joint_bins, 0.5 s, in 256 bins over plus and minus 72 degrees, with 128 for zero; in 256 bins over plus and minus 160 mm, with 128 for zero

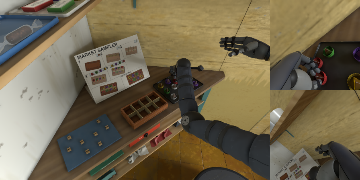R joints 70 27 -58 138 14 -90 145, 489 18 368, 52 84 -19, 85 -53 0, 96, tips 15 -12 123, 21 106 124, 4 106 125, -13 107 122, -28 104 102. L joints 53 6 -35 64 30 -68 -2, 708 56 36, 6 3 -100, -86 50 -4, 13, tips 15 -33 124, 24 -61 125, 6 -61 125, -10 -40 66, -21 -39 60. Torso joints 658. Camera 125 591 693, 65 -26 -71, -41 -91 -3

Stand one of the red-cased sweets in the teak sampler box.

128 128 128 128 128 128 128 255 128 128 128 128 128 128 128 128 128 128 128 128 128 128 128 128 128 128 128 128 128 128 8 128 124 128 128 132 128 128 132 128 128 128 128 128 128 128 128
